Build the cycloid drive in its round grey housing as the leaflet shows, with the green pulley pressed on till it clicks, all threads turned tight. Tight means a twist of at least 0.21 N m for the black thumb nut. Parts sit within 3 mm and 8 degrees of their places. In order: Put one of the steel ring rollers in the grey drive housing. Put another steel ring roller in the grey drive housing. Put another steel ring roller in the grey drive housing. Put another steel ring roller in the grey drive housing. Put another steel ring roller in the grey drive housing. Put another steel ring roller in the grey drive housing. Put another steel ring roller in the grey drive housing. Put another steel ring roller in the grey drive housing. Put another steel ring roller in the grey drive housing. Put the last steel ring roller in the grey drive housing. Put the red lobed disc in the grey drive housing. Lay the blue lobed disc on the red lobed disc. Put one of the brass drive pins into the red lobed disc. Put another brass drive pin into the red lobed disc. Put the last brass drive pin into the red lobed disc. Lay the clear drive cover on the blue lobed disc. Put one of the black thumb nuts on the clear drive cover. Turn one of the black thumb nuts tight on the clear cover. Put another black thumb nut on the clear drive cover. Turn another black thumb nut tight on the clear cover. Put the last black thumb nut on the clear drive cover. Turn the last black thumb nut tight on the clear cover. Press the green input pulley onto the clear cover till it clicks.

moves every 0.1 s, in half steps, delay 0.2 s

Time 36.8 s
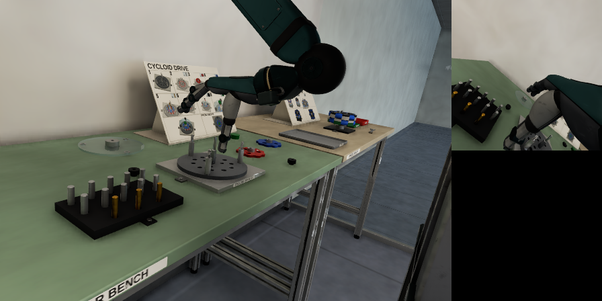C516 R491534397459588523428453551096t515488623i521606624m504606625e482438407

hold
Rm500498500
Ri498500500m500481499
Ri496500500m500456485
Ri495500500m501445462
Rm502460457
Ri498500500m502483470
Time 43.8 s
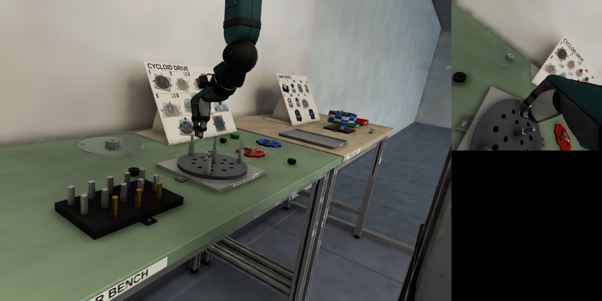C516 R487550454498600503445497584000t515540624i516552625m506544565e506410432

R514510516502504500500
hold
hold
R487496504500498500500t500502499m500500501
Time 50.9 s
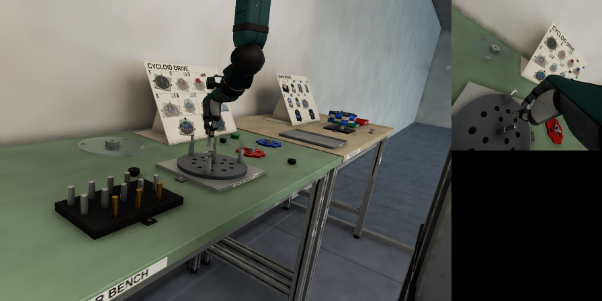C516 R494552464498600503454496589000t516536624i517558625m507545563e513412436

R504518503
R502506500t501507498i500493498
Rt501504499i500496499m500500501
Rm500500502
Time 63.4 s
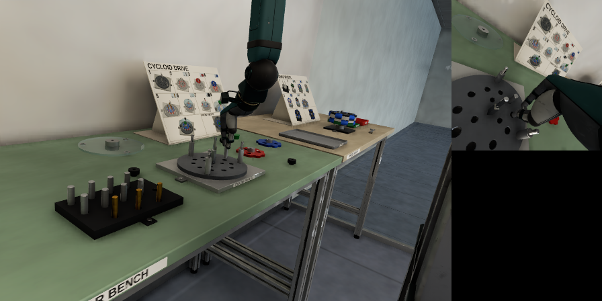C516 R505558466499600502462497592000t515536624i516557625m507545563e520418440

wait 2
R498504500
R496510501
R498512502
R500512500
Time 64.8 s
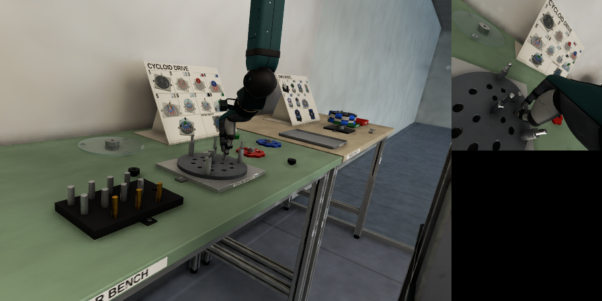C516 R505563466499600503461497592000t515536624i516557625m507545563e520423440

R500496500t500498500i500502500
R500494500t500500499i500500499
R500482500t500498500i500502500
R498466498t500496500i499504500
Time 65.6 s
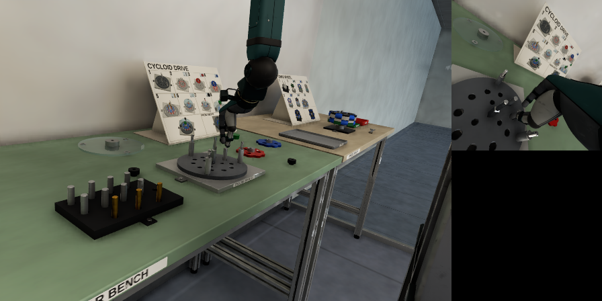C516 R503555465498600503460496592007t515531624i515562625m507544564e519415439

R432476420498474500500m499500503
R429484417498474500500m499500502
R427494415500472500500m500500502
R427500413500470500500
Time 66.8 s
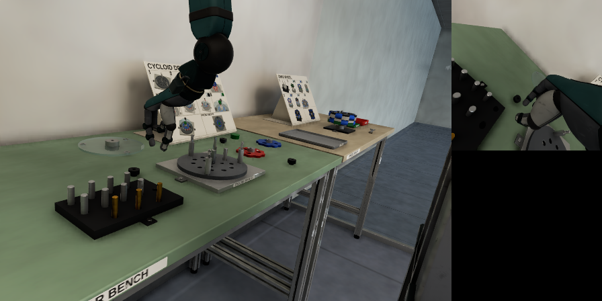C516 R464552416498600502416497555010t515529624i515565625m506543574e482412408

R467544459498488500500
R488536484
R499520496
R500506498
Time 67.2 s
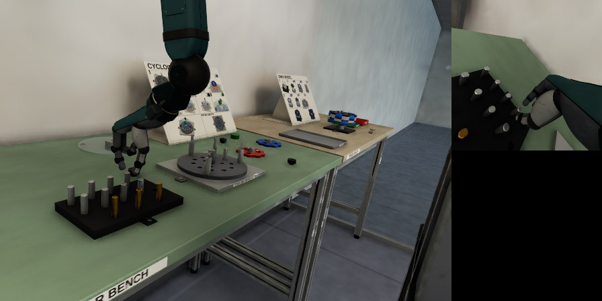C516 R453562404498600501409497542010t515529624i515565625m506544574e476422398

hold
hold
Rt500504500i500495500
hold
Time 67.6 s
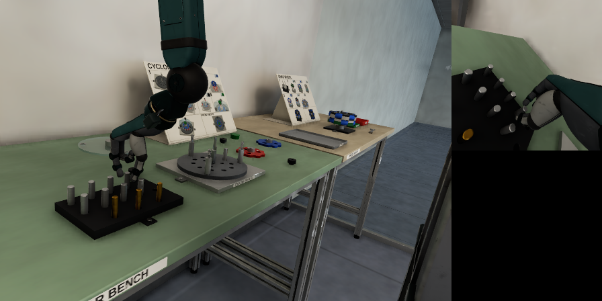C516 R453565403497600501409497542010t515529624i515565625m506544574e475425397

Ri500495500
Rt500503500i501495500
Rt500503500i501495500
Rt500503500i501495500
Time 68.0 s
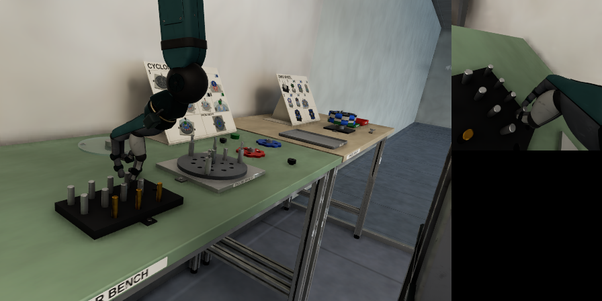C516 R453565403497600501409497542004t515532624i515560625m506544575e475425397

Rt500501500i500498499
Rt501504499i501495498m500500498
Rt501505498i501495498m500500497
Rt501505498i501494498m500500497
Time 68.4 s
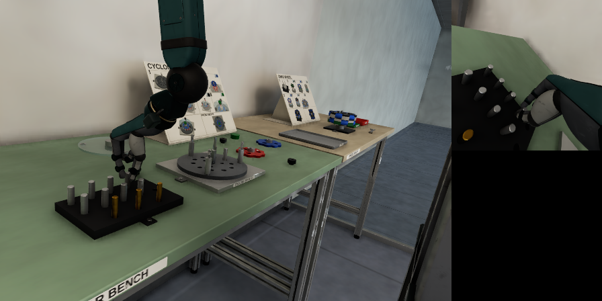C516 R453565403497600501409497542001t515534624i516557626m506544575e475425397

Rt500502499i500497499m500500497
Rt499501500m500500497
Rm500500497
R502498500t499502500m500500497
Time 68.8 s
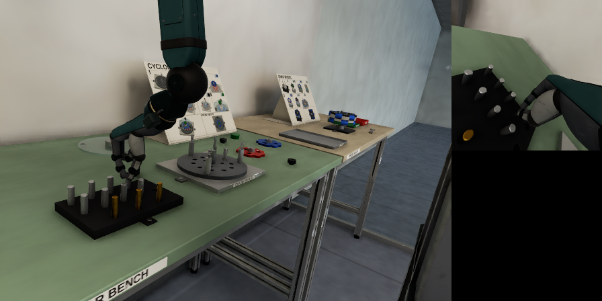C516 R453565403497600501409497542000t516537623i517553624m506544571e475425397

R502486500t499503499i500496499m500500497
R503474505t500504499i501495499m500500497
R515466526502508500500t500505498i501495498m500500497
R529466552500516500500t500504499m500500497
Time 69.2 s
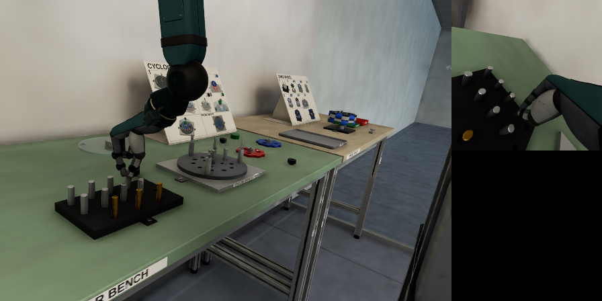C516 R453564403497600501409497542000t516538623i517552624m506544567e475424397

R541478572500522500500t500505499i500496499m500501498
R547490583500524500500t499500502i499501502m500499510
R550494588500526500500t500501502
R552494590500526500500t500503501i500499501
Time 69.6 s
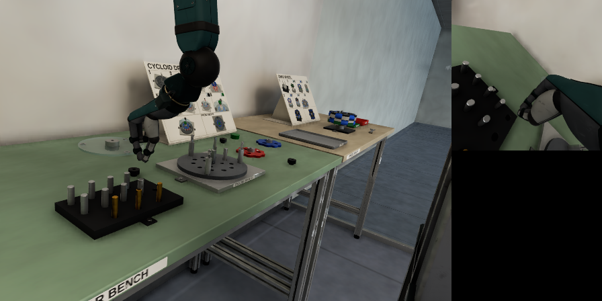C516 R459557413497600501414497551000t515539623i517551624m507544564e479418405

R554494592502526500500t500502499i500497499
R544494575502520500500t500507498i501492498m500500499
R523498538500510500500t501505499i501496499m500500497
R509500511t501506499
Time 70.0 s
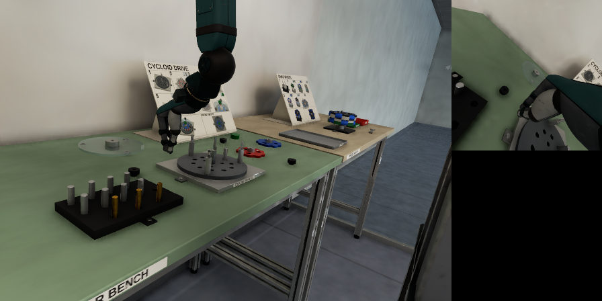C516 R469556431497600502426496567000t515539625i517551626m506543574e490416418

Rt501506498i501496498m500500497
R500500500i500495498
Rm500501498
Ri501496499
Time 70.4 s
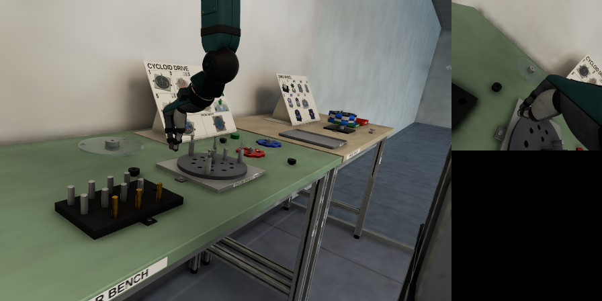C516 R472556436497600502429496570000t515540625i517551626m507543571e492416421

R494502487500496500500t500501499i500499500
R484504472500492500500t500494500i499506501m500500503
R471506450500486500500t500489500i499513500m500499505
R458508426500478500500t500489500i498515501
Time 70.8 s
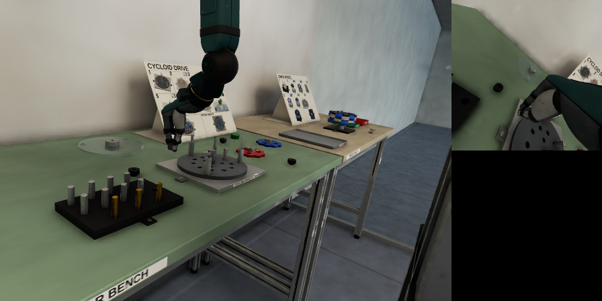C516 R471556435497600502428496570000t515540624i517552626m507544569e492416421

R448510410500472500500i499510499
R444512406500472500500i499504499
R446516408500472500500t500499500i500500499
R451518415500474500500
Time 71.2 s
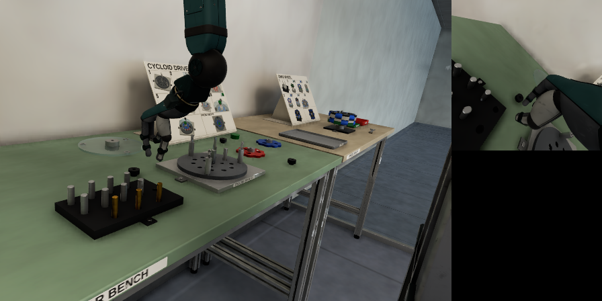C516 R462558418497600502417496556010t515529624i515565626m507543574e484418411

R468524441500484500500
R485530474
R495522491
R498508498500500500500
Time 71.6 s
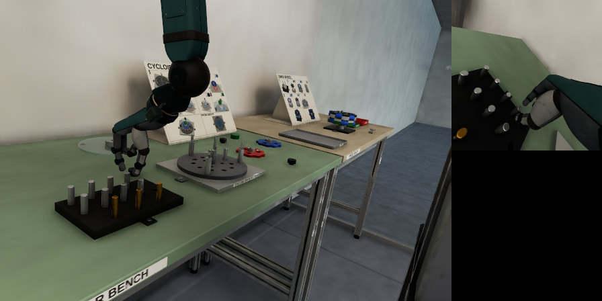C516 R454563404497600502409497542011t515528624i515565625m507543574e476422398

R500502498500500500500
hold
R500500500
hold
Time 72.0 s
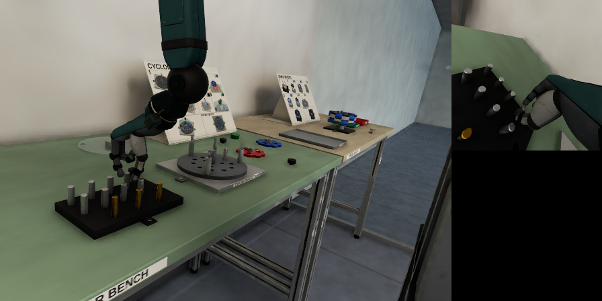C516 R453565403497600501409497542011t515528624i515565625m507543574e475425397

hold
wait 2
Rt500505500i500495500
hold
Ri500495500
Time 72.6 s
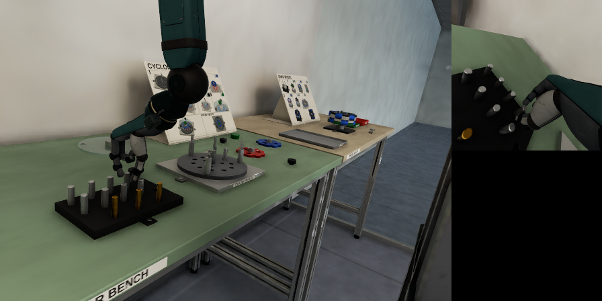C516 R453565403497600501409497542011t515528624i515565626m507543574e475425397

Rt500504500i501495500
Rt500504500i501495500
Rt500504500i501494500
Rt500502499i500496498
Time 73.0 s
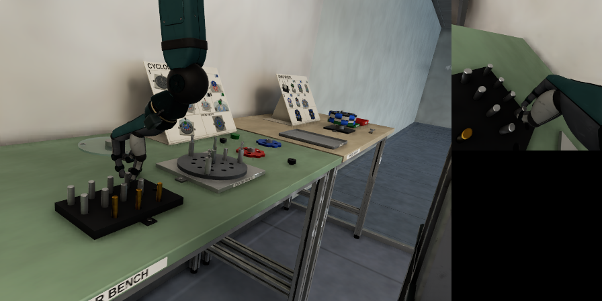C516 R453565403497600501409497542003t515533624i516559626m507543574e475425397

Rt501506498i501493497m500500498
Rt501510497i502490496m500500497
Rt501511497m500500497
Ri501490497m500500497
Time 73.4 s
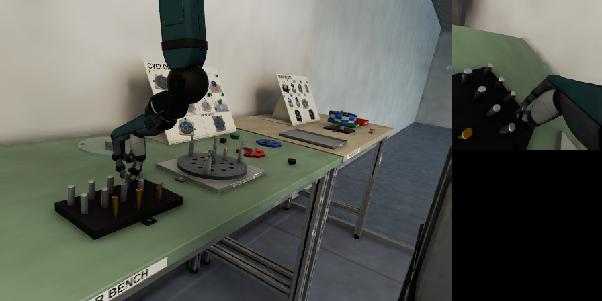C516 R453565403497600501409497542001t515534624i516557625m507543574e475425397

Rm500500497
Rm500500497
Rm500500497
hold
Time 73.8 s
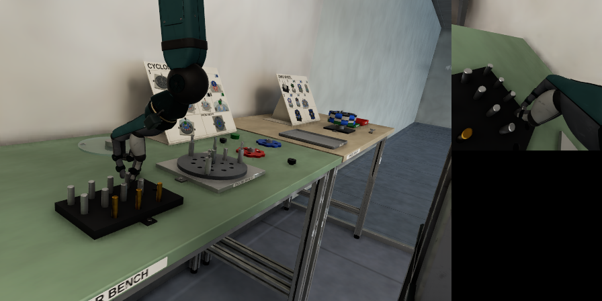C516 R453565403497600501409497542000t515535624i516557626m507543569e475425397

R500498502m500500497
R500486500
R503472505500502500500m500500497
R515466524500508500500
R529466550500516500500
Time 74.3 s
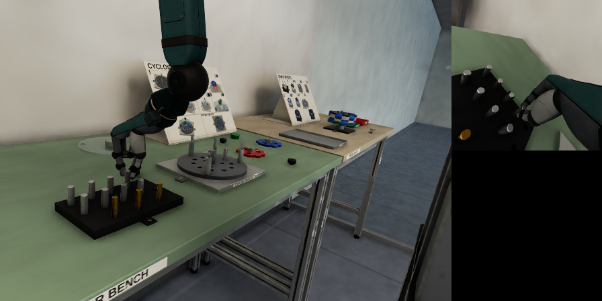C516 R453563404497600501409497542000t515535624i516557626m507544565e475424397

R541476570500522500500m500501499
R547488583500524500500
R550494588500526500500
R552494590500526500500
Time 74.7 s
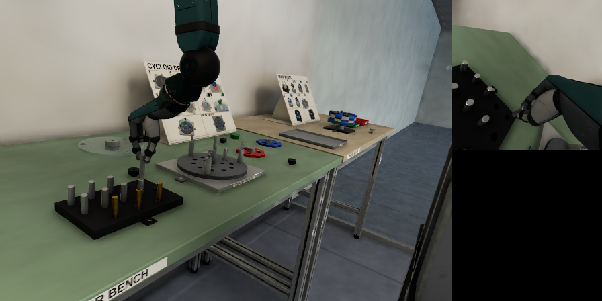C516 R460557415497600502416497554001t515535624i516557626m507544563e480418405

R554494590500526500500
R554494590500526500500
R554494590500524500500
R554494590502524498500
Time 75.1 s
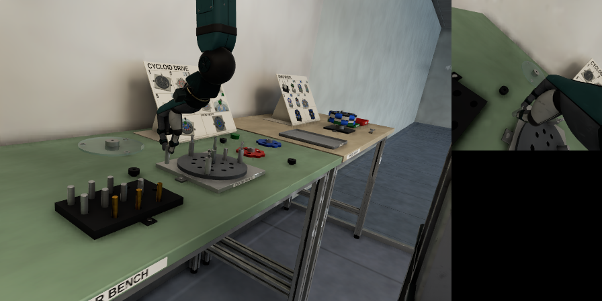C516 R470556434497600502428497569001t515535624i516557626m507545563e490416418

R554494588500522498500
R552494588500522500500
R551500584502522500500
R546508575502518500500
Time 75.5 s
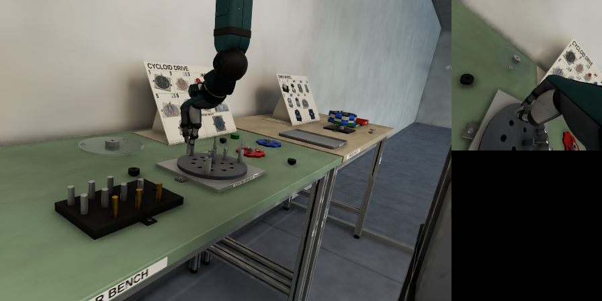C516 R481555453498600502441497581001t515535624i516557626m507545563e501415429

R530518549500510500500
R513524520500504500500
R505516505
hold
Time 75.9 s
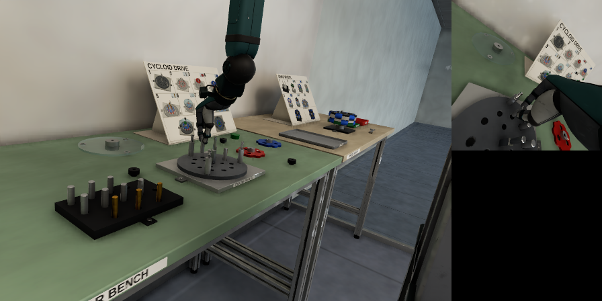C516 R488557466498600503451497587001t515535624i516557626m507545563e510417435

R502500500
hold
R500500500500500500500
R500500500
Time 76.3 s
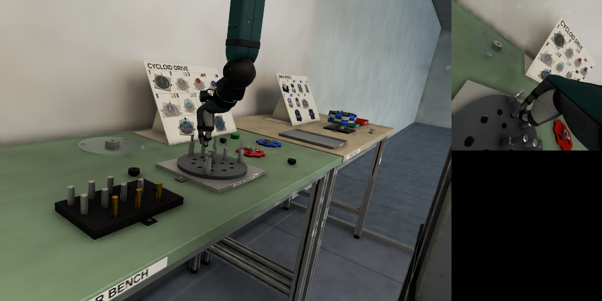C516 R489559466498600503451496587001t515535624i516557626m507545563e511419435

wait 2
R500504502
R499510504
R500512502
R500512500
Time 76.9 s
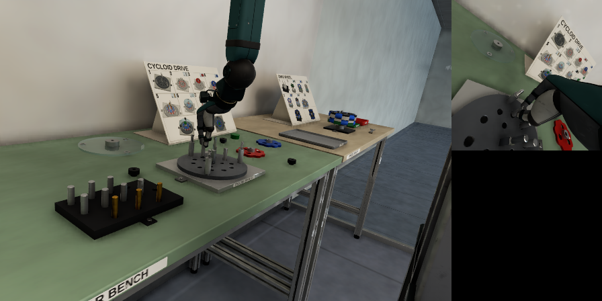C516 R489559466498600503451497587001t515535624i516557626m507545563e511420435

R500512500
R500510500
hold
hold
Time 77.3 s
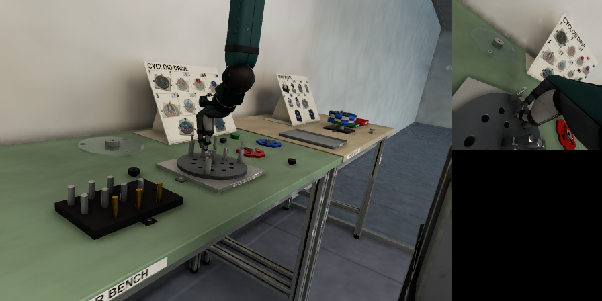C516 R489562467498600503451497587001t515535624i516557626m507545563e511422436

hold
Rt501505498i501495498
R500498500t499500500i500499500
Rt500498500i500502500
R500494500t500499500
R500482500t501497500i500503500
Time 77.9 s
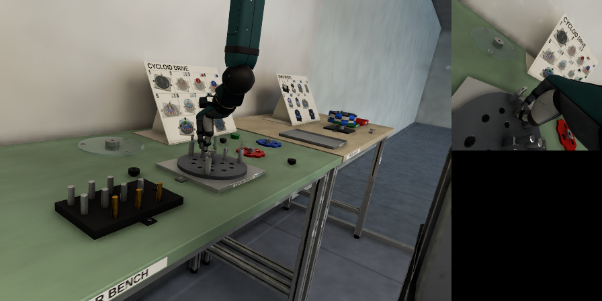C516 R489562467498600503451496587001t515534624i516557626m507545563e511423436

R499470496t500495500i499507500m500500502
R490464470500496500500t500496500m500499505
R478464442500490502500t500498500m500499504
R469482421498488502500i500501500m499499507
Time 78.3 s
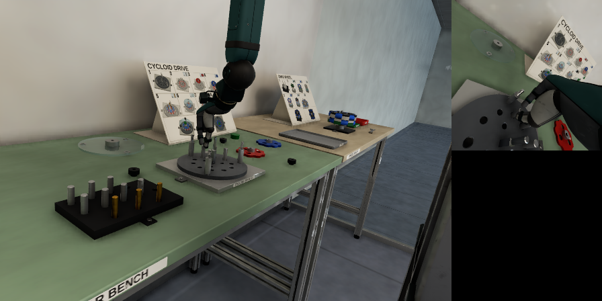C516 R489559466498600503451496587007t515531624i516561626m507545564e511419435

R464500408498484502500
R461508404497482504500m500500505
R459510401497482504500
R459512399497480504500m500501502
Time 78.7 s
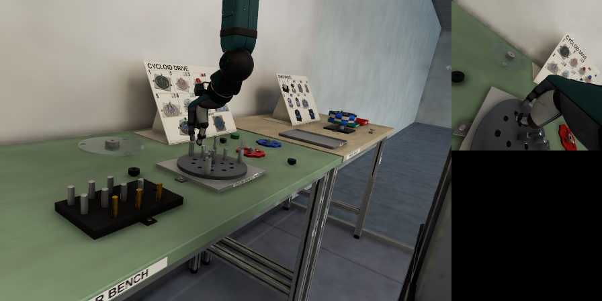C516 R483554451497600502443496582010t515529624i515565626m506543571e503415430

R461512400497478504500
R459510399497478504500
R459510399495476503500
R459510399496476501500
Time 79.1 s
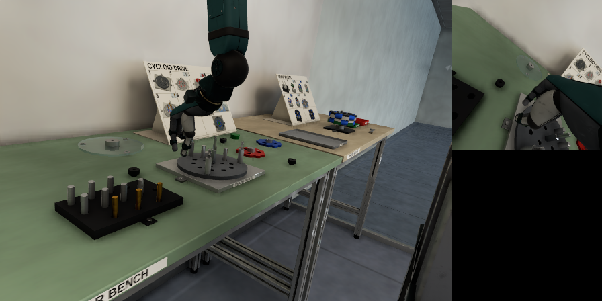C516 R476556432494600500433496574011t515529624i515565626m506544574e491418420

R461510400496476501500
R463514406496476501500
R467518419498480502500
R479524449498488502500
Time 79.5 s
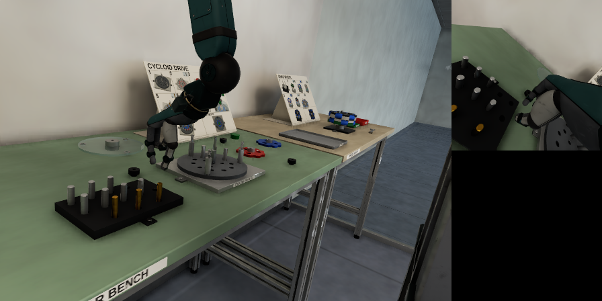C516 R467559408493600496420497559011t515529624i515565626m506544574e480421406

R493528479
R499518496
R498506500
hold
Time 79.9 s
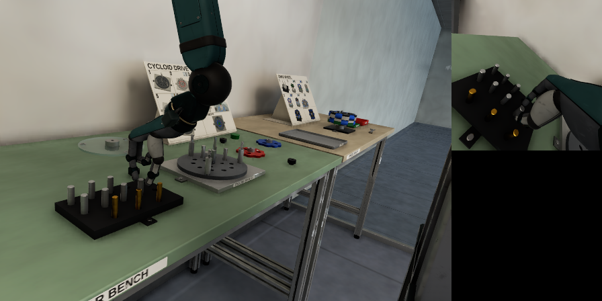C516 R463564397493600494414497551011t515529624i515565626m506544574e475427397

R500500498
hold
hold
hold
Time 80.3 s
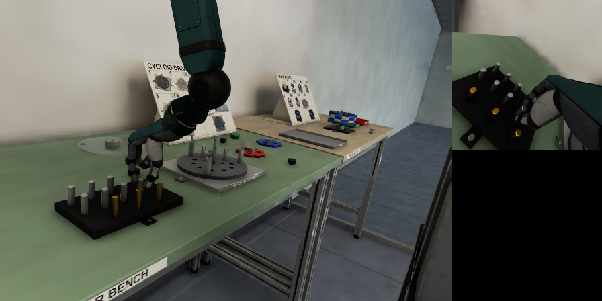C516 R463565397493600494414497551011t515529624i515565626m506544574e475427397

hold
Rt500505500i500493500
hold
Rt500505500i501493500
Rt500505500i501493500
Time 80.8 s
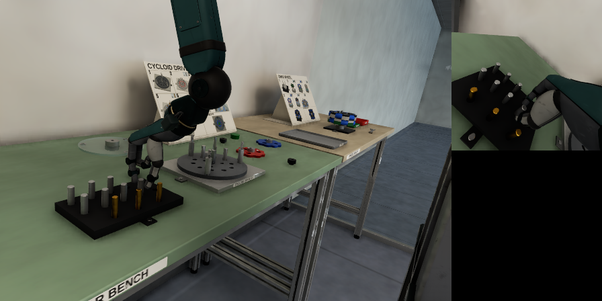C516 R463565397493600494414497551011t515529624i515565626m506544574e475428397

Rt500505500i501493500
Rt500503499i500495498
Rt501506497i502491496m500500498
Rt501511496i502489495m500500497
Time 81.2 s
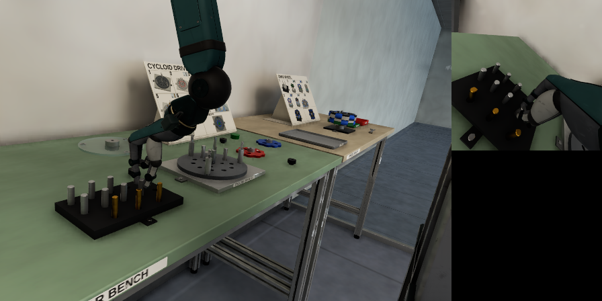C516 R463565397493600494414497551002t515534625i516558627m506544574e475427397

Rm500500497
Ri501491496m500500497
Rm500500497
Rm500500497
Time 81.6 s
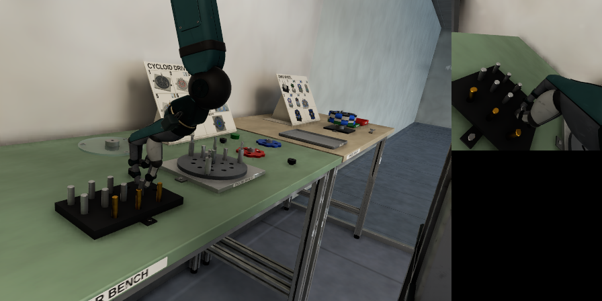C516 R463565397493600494414497551001t515534624i516556626m506544571e475428397

R498500500
R498498500m500500497
R500482500
R506466503
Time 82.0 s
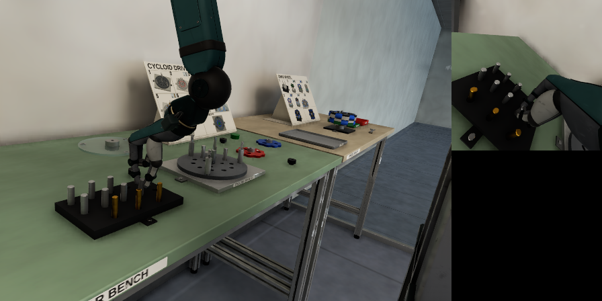C516 R463565397493600494414497551001t515534624i516556626m506544568e475428397

R532458517500508500500t502510497m500500497
R562458533500518500500
R582464548500526502500
R591474557500530500500
